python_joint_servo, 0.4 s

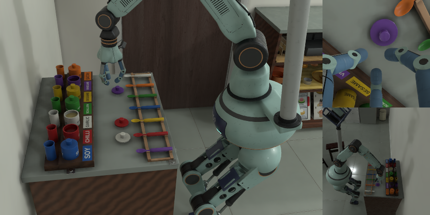R joints 19 24 101 5 45 -132, 450 -160 67, 0 1 -100, -33 94 1, 29, tips 0 -22 146, 19 11 147, -20 11 147. Torso joints 224. Base. Camera 508 1052 776, -18 -80 -57, -98 19 4
arm.servo_j([0.335, 0.426, 1.769, 0.092, 0.783, -2.301])
arm.gripper.move(0.029)
arm.move_thumb(0.000, -0.022, 0.146)
arm.move_index(0.019, 0.011, 0.147)
arm.move_middle(-0.020, 0.011, 0.147)
torso.move(0.224)
base.move(0.000, 0.000, 0.000)

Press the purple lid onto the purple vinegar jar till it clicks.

arm.servo_j([0.362, 0.420, 1.862, 0.095, 0.696, -2.310])
arm.move_thumb(0.000, -0.023, 0.146)
arm.move_index(0.020, 0.011, 0.147)
arm.move_middle(-0.020, 0.012, 0.147)
